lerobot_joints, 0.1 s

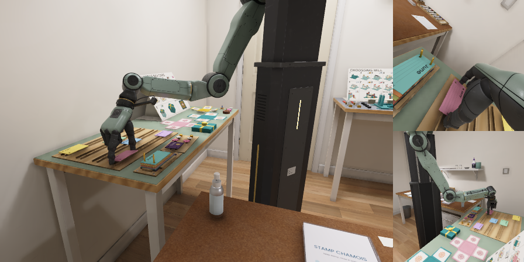R joints -80 21 78 27 -76 -51, 81 593 28, 1 -2 -100, -63 77 -2, 66, tips 20 -2 149, 20 113 151, 8 53 76, -13 51 67. Torso joints 695. Base. Camera -705 721 342, 84 -46 -30, -49 -87 -1
{"j1.pos": -79.9, "j2.pos": 20.7, "j3.pos": 78.5, "j4.pos": 27.4, "j5.pos": -75.8, "j6.pos": -50.7, "grip.pos": 57, "thumb_x.pos": 20.5, "thumb_y.pos": -2.3, "thumb_z.pos": 149.1, "index_x.pos": 20.0, "index_y.pos": 112.7, "index_z.pos": 150.5, "middle_x.pos": 8.2, "middle_y.pos": 53.4, "middle_z.pos": 75.9, "ring_x.pos": -13.4, "ring_y.pos": 51.1, "ring_z.pos": 67.4, "t1.pos": 694.8, "forward.pos": 0.0, "left.pos": 0.0, "turn_left.pos": 0.0}

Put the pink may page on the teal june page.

{"j1.pos": -79.7, "j2.pos": 20.4, "j3.pos": 78.9, "j4.pos": 27.9, "j5.pos": -75.4, "j6.pos": -51.0, "grip.pos": 55, "thumb_x.pos": 20.0, "thumb_y.pos": -1.4, "thumb_z.pos": 149.1, "index_x.pos": 20.0, "index_y.pos": 112.1, "index_z.pos": 150.5, "middle_x.pos": 8.2, "middle_y.pos": 53.4, "middle_z.pos": 75.9, "ring_x.pos": -13.4, "ring_y.pos": 50.7, "ring_z.pos": 68.0, "t1.pos": 694.5, "forward.pos": 0.1, "left.pos": 0.0, "turn_left.pos": 0.0}
